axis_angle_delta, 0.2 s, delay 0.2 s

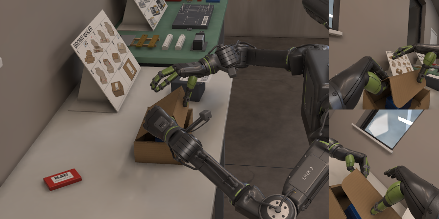R 526 -12 977, 56 28 -78, 69 36 63, 96, tips 18 -16 122, 21 103 125, 4 106 125, -13 107 122, -27 101 104. L 550 73 946, 13 -89 -45, -75 21 -62, 2, tips 9 -29 123, 20 -44 123, 4 -46 124, -12 -48 120, -27 -48 109. Base. Camera 372 1540 1724, 10 -89 -45, -100 -9 -4

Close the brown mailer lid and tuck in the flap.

right position: -0.2 0.2 -4.0; rotation: -0.51 0.86 0.01 6.5; gripper: 9.1; thumb: -0.5 0.5 0.1; index: 0.0 0.2 -0.1; middle: 0.0 0.0 0.0; ring: 0.0 0.0 0.0; little: -0.1 0.2 -0.1
left position: -1.8 0.0 -2.2; rotation: 0.03 -1.00 -0.01 15.7; gripper: 0.0; thumb: 0.7 -3.1 -1.2; index: 0.0 0.5 -0.2; middle: 0.2 1.5 -1.0; ring: 0.0 0.4 -0.2; little: 0.0 0.1 0.0
base: 0.0 0.0 0.0
